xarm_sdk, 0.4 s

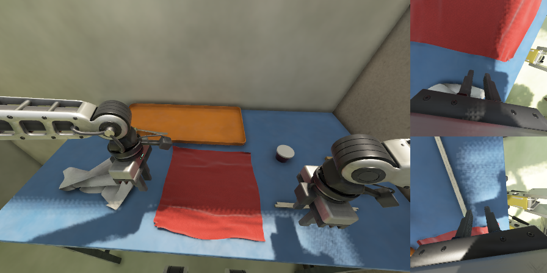R 264 -228 62, -6 1 -100, -100 2 6, 28. L 327 181 69, -9 -5 -100, -100 2 9, 24. Base. Camera 121 3 465, 70 3 -71, 4 -100 0
right.set_servo_cartesian([263.9, -228.3, 62.1, 176.7, 0.4, -91.1])
right.set_gripper_position(214)
left.set_servo_cartesian([327.2, 180.8, 68.9, 175.1, -2.7, -90.8])
left.set_gripper_position(184)
base.move(0.0, 0.0, 0.0)

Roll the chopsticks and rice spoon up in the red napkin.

right.set_servo_cartesian([300.5, -295.1, 51.8, 179.9, -0.1, -90.9])
left.set_servo_cartesian([419.7, 222.2, 80.3, 176.9, -5.1, -90.8])
base.move(-0.1, 0.0, 0.0)
